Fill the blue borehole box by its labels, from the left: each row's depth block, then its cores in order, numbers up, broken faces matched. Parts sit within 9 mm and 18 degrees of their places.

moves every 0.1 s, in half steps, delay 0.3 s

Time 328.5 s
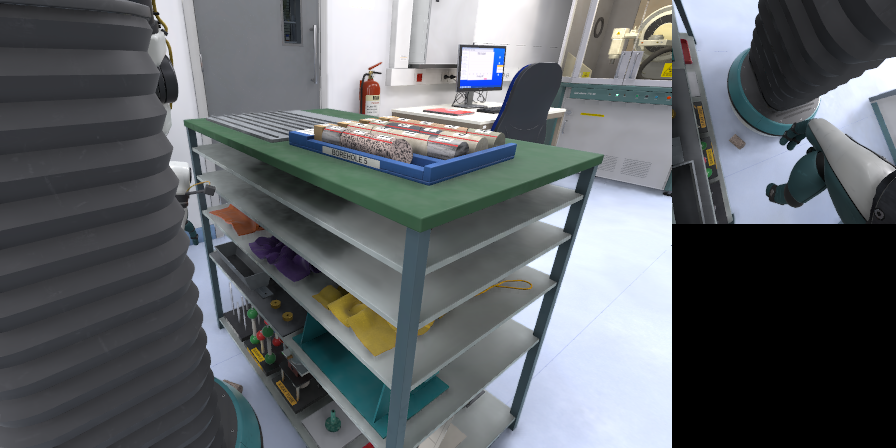C524 R395625477508593537479538410060t515510624i524584625m506584625r490540566l479539559e407508437

R500516500e499516503
R499528498e500532500
R497540499e499542503
R497550499e493544509
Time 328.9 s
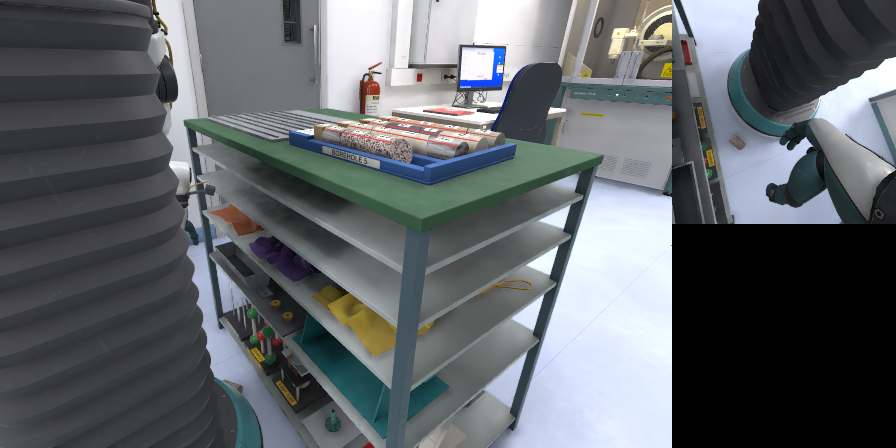C524 R395625477508593536479537410060t515510624i524584625m506584625r490540566l479539559e407508438

R500560500e475540528
R500554500e489546515
R500546500e502552499
R501542497e511554491
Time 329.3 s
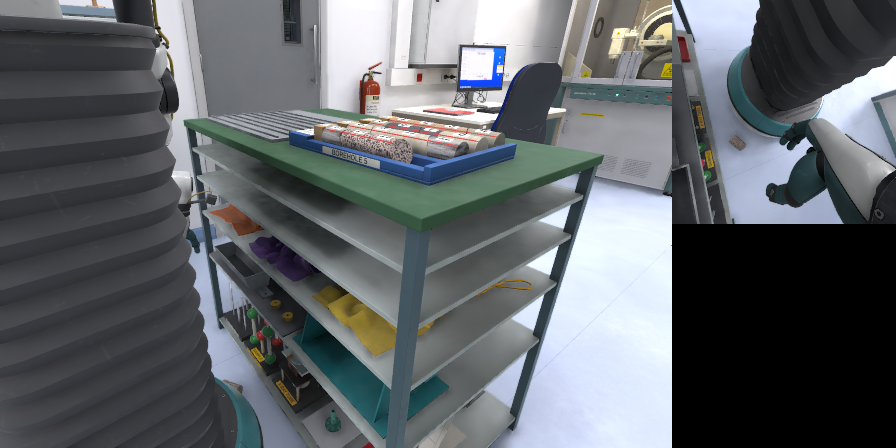C524 R395633477509593536479537410060t515510624i524584625m506584625r490540566l479539559e405514439

R501540497e509552492
R500542500e504550498
R500542500e508552494
R500544500e505552496
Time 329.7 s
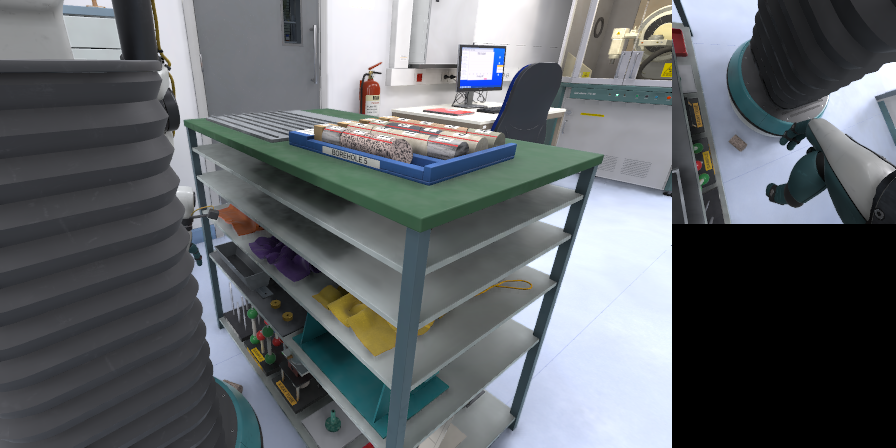C524 R395643476509593536479537410060t515510624i524584625m506584625r490540566l479539559e404523440

R499542498e509554492
R499542498e507552495
R501540497e509552492
R499540498e507550495
